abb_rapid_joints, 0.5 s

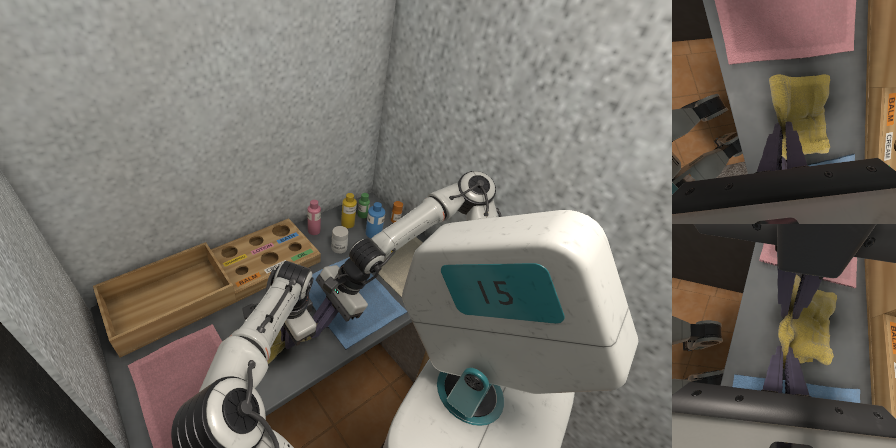R joints 125 41 -118 121 -77 48 1, 434 -59 828, 25 39 -88, 94 -30 13, 5. L joints 130 12 -118 95 122 -67 -38, 454 14 854, 14 -5 -99, 94 -29 15, 8. Torso joints 171. Base. Camera 86 363 1666, 43 -61 -66, -79 -61 4
T_ROB_R: MoveAbsJ [125.2,40.5,-117.8,120.9,-77.2,47.7,0.9], vmax, fine, tool0;
T_ROB_R: g_MoveTo 4.9;
T_ROB_L: MoveAbsJ [130.2,11.9,-117.8,95.4,122.3,-67.1,-37.6], vmax, fine, tool0;
T_ROB_L: g_MoveTo 7.6;
Set_torso [171.3];
Set_base [0.0,0.0,0.0];

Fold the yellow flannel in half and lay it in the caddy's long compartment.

T_ROB_R: MoveAbsJ [127.8,39.3,-118.6,125.8,-78.6,46.1,7.0], vmax, fine, tool0;
T_ROB_R: g_MoveTo 0.0;
T_ROB_L: MoveAbsJ [132.4,14.7,-117.3,102.4,121.9,-66.3,-34.0], vmax, fine, tool0;
T_ROB_L: g_MoveTo 7.5;
Set_torso [170.3];
